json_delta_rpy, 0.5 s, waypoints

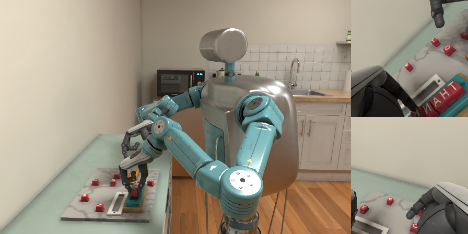R 456 52 130, 16 55 -82, 96 -27 0, 29, tips 15 16 124, 15 77 125, 6 43 74. L 476 179 68, 0 0 -100, -97 24 0, 7, tips 15 -29 124, 16 -57 125, 7 -45 63. Base. Camera 548 998 490, -24 -94 -23, -97 24 1

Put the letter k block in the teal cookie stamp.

{"right": {"thumb": {"thumb_x": 0.1, "thumb_y": -0.3, "thumb_z": 0.0}, "index": {"index_x": 0.0, "index_y": -0.6, "index_z": 0.0}, "middle": {"middle_x": -0.2, "middle_y": 0.3, "middle_z": 0.0}}, "left": {"position": {"x": 0.0, "y": -1.0, "z": -8.9}, "rotation": {"roll": 0.0, "pitch": 0.0, "yaw": 0.4}, "grip": 0.00, "thumb": {"thumb_x": 0.9, "thumb_y": -11.2, "thumb_z": -2.7}, "index": {"index_x": 2.3, "index_y": 11.8, "index_z": -4.0}, "middle": {"middle_x": 0.0, "middle_y": -0.1, "middle_z": 0.0}}, "base": {"forward": -0.2, "left": 0.1, "turn_left": 0.0}}
